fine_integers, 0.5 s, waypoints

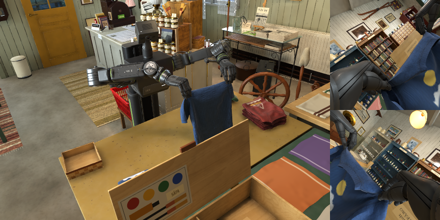R 627 -100 361, 45 24 -86, 76 40 51, 0, tips 15 34 106, 18 46 106, 4 42 105, -11 38 102, -24 39 92. L 628 133 357, 47 -21 -86, -78 35 -51, 0, tips 13 -36 105, 18 -47 107, 3 -45 107, -10 -38 103, -23 -40 92. Base. Camera 1439 -671 888, -75 41 -52, 52 85 -8
62703,-10006,36130,14364,23915,6588,0,1481,3443,10588,1826,4553,10649,389,4155,10464,-1060,3778,10246,-2356,3948,9193,62793,13258,35664,-15140,23287,-6438,0,1281,-3554,10547,1782,-4740,10666,285,-4540,10656,-1037,-3838,10260,-2310,-4014,9182,0,0,0

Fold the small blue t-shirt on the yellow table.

66412,-10053,40457,13879,23184,7832,0,1911,7947,7608,1481,1812,9155,425,3086,9801,-1059,3770,10244,-2350,3941,9192,66463,13322,39881,-14585,22494,-7604,0,2012,-8056,7571,1570,-2071,9257,447,-3009,9826,-1030,-3873,10245,-2309,-4009,9182,0,1,0
